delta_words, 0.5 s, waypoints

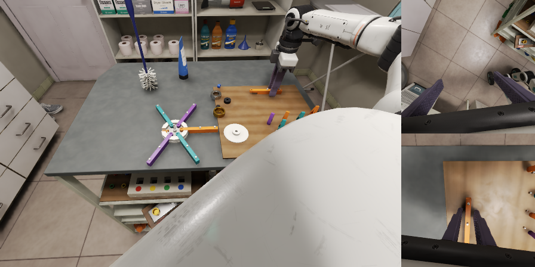R 290 444 598, 0 100 0, -11 0 -99, 28. L -572 247 -166, 0 100 0, 74 0 67, 128. Base. Head -42 50. Camera 469, 0 77 64, 100 0 0

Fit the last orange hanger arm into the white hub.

R down 1 ccw 5 close 28 L right 0 B500500500 E501500
